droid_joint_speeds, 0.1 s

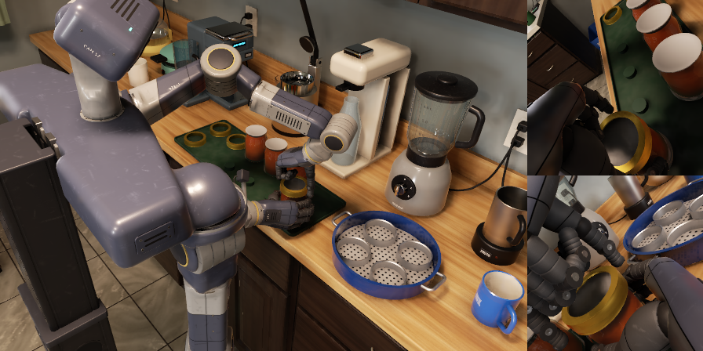R joints -89 2 39 102 -70 -67 148, 484 -6 73, 85 42 -31, 45 -89 0, 63, tips 15 6 125, 21 83 125, 4 85 125, -11 86 121, -28 81 109. L joints -17 102 -118 52 106 -112 161, 479 -6 121, 0 1 -100, 16 -99 -1, 58, tips 14 3 125, 15 -97 126, 6 -43 74, -10 -40 66, -22 -39 59. Torso joints 630. Base. Camera -192 -668 841, 52 61 -60, 77 -64 2

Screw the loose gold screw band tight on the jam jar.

[0.00, 0.00, 0.00, 0.00, 0.00, 0.00, 0.00, 0.50, 0.000, 0.000, 0.000, 0.000, 0.000, 0.000, 0.000, 0.000, 0.000, 0.000, 0.000, 0.000, 0.000, 0.000, 0.000, 0.03, 0.00, 0.02, 0.07, 0.00, 0.01, 0.05, 0.44, -0.001, -0.050, 0.000, 0.000, 0.054, 0.000, 0.000, 0.000, 0.000, 0.000, 0.000, 0.000, 0.000, 0.000, 0.000, 0.000, 0.000, 0.000, 0.00]
